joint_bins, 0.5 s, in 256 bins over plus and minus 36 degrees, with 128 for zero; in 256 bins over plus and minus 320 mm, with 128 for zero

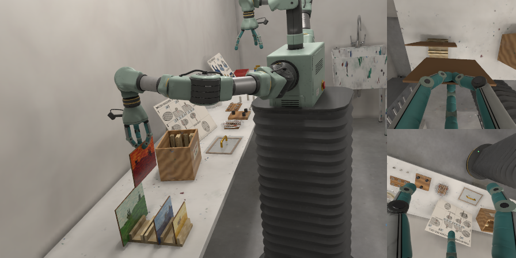R joints -9 127 24 97 -91 118 70, 371 -425 489, 0 0 -100, 0 100 0, 142, tips 0 -82 147, 71 41 147, -71 41 147. L joints 124 72 -118 77 -121 119 -84, 441 570 314, -1 -1 -100, 68 -73 0, 0, tips 0 7 145, 6 -1 145, -9 -6 147. Torso joints 477. Base. Camera -354 1520 786, 48 -81 -34, -87 -47 -13

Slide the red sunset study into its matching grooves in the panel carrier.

129 128 128 128 128 128 128 255 128 128 128 128 128 128 128 128 128 103 83 150 148 150 113 211 38 128 128 128 128 128 128 128 128 128 128 128 128 128
